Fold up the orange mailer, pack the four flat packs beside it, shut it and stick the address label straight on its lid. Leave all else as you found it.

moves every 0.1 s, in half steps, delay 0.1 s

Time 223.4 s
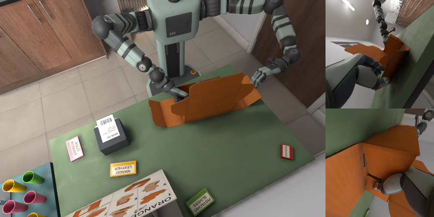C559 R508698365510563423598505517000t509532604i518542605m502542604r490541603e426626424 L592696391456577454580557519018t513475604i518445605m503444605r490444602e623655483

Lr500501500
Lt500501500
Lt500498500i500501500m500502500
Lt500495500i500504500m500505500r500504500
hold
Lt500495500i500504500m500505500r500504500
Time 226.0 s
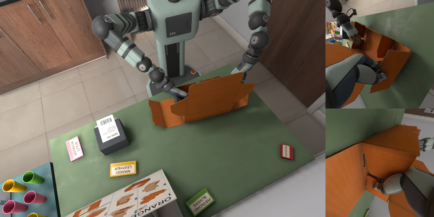C559 R508698365510563423598505517000t509532604i518542605m502542604r490541603e426626424 L573685386536589473592469522000t513466605i518456605m504456605r490456603e591613469

L443482487508500465500
L432480484508500470500
L423480482507500477500i499512494r501507496
L417486480505500487500
L422494480t503479490i498508496m500506497r500507497
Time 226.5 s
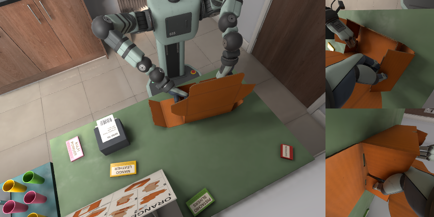C559 R507698365510563423598505517000t509532604i518541605m502542604r490541603e426626424 L558678383560577479580443520000t513466605i520456604m504455605r490454603e565608462

L450502488t501492498i497503499m500502499r500503499
L479504497t501500500i498499500m500500499r500501500
Lt501500500i499499500m500499500r501501500
Lt501500500i500498500r501500499
Lt501499499m500499500
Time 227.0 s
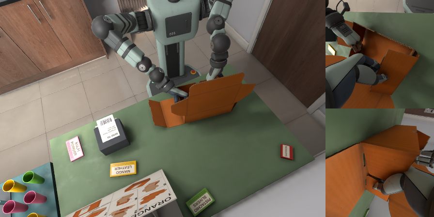C559 R507698365510563423598505517000t509532604i518541605m502542604r490541603e426626424 L549678381561577480579442519002t512469605i518455605m503454606r490452604e556609459

L499500498t501501499i500496500m500497500r500497499
Lt501506499i500493501m500494500r500495499
Lt501507499m500494500r500494498
Lr500495499
Lt500503499i499498500r500498500
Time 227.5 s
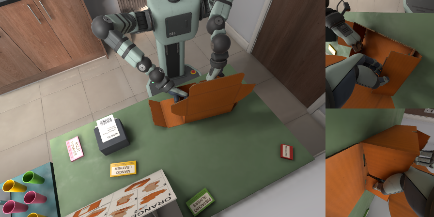C559 R507698365510563423598505517000t509532604i518541605m502542604r490541603e426626425 L549678381560577480580443520015t513475604i518448605m503448606r490447602e557609459

hold
L503500501499500503500t500501500i499497500m500498500r500499500
L518496505495500513500t500505500i500494500m500494500r500495500
L535492508491502527500t500508500i500491500m500491500r500492500
L545492510490502534500t500511499i500491500m500490500r500490500e606504527
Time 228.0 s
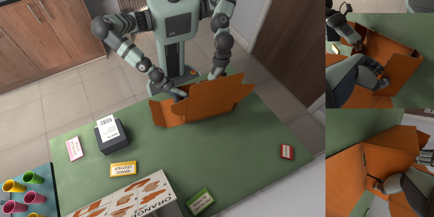C559 R507698365510563423598505517000t509532604i518541605m502542604r490541603e426626425 L552678381555580478583449521024t513481604i517444605m503444606r490443602e561609460

L543492511488502535500t500509499i500493500
L542492509488500535500t500507499
L539488508490500534500t500500501
L539488508490502534500t500496501
L538490511488502535500
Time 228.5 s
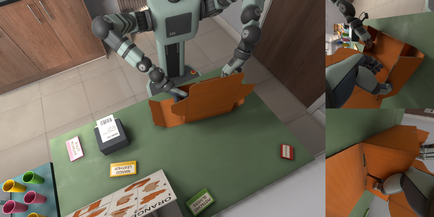C559 R507698365510563423598505517000t509532604i518541605m502542604r490541603e426626425 L562676383527591468595480524043t513491604i518435605m503435606r490435602e587612469

L538488511488500535500
L536488510488500535500t500498500
L533488509489502532500
L535490508489502532500
L536494505490500534500
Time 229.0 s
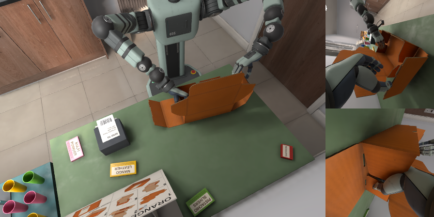C559 R508698365510563423598505517000t509532604i518541605m502542604r490541603e426626425 L571672386497590457596514523039t513487604i518435605m503435606r490435602e607622479

L538498506490500534500
L541502507490500536500
L540506505490500536500
L540508505492500535500
L538508506493500532500
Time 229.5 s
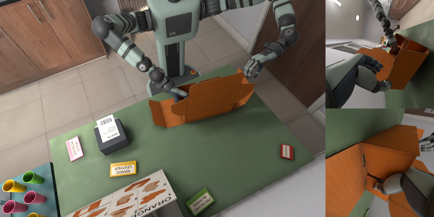C559 R508698365510563423598505517000t509532604i518541605m502542604r490541603e426626425 L581672387469580449586547521039t513486604i518435605m503435606r490435602e619637485

L524506504494500520500
hold
L496500497
hold
L497500499
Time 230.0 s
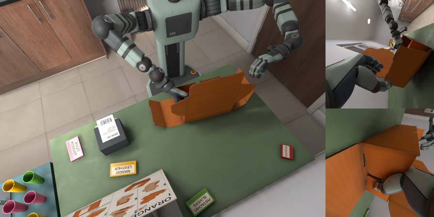C559 R507698365510563423598505517000t509532604i518541605m502542604r490541603e426626425 L586673388459574446579558519039t513486604i518435605m503435606r490435602e623646487

L497502499
L505516497498500510500
L513534494496500520500
L514548493495500522500
L506558495494500520500
L496562495
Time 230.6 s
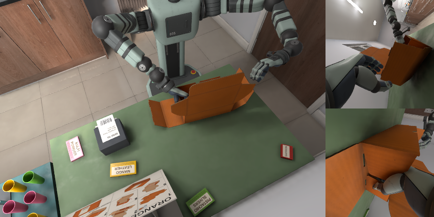C559 R508698365510563423598505517000t509532604i518541605m502542604r490541603e426626425 L588679387451568445572567518039t513486604i518435605m503435606r490435602e624653485

L486558493
L467528491500500500500
L453494489
L445476486
L442476486e495490489
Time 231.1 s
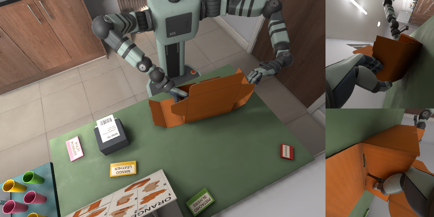C559 R508698365510563423598505517000t509532604i518541605m502542604r490541603e426626425 L582689385448564444569571517038t513486604i518435605m503435606r490435602e623659482

L441482484
L442490486
L439496485
L439504485
L453508489500498491500
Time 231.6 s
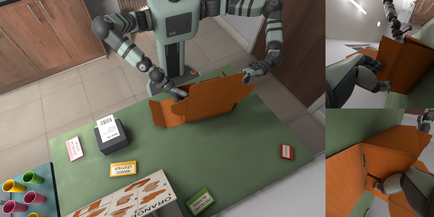C559 R508698365510563423598505517000t509532604i518541605m502542604r490541603e426626424 L567685381448564444569571517038t513486604i517436605m503435606r490435602e621656478

L471510494501498479500
L480510496503498474500i501499500
L480510496505496473500t500499500i501501500m500502500r500501500
L485510496504496471500t500497500i500502500r500502500
L488510497504498471500t500487498i500507499m500504499
